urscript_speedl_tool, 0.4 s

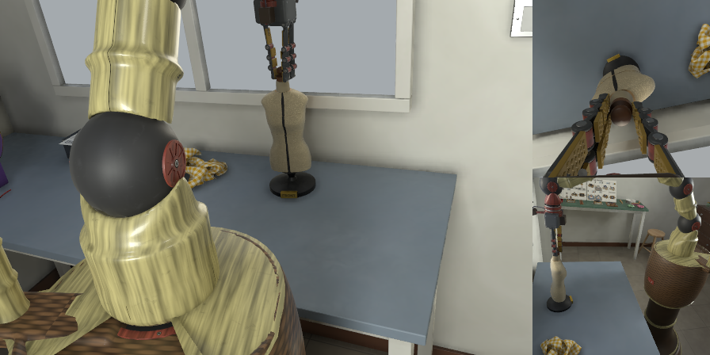R -2 357 1202, 0 100 -1, -83 1 56, 28. Base. Camera 692, -5 48 88, 99 11 0

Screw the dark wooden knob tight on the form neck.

speedl(in_tool([-0.001, -0.001, 0.000, -0.01, 0.00, 2.01]), a=5)
rq_move(240)
set_base([0.000, 0.000, 0.000])
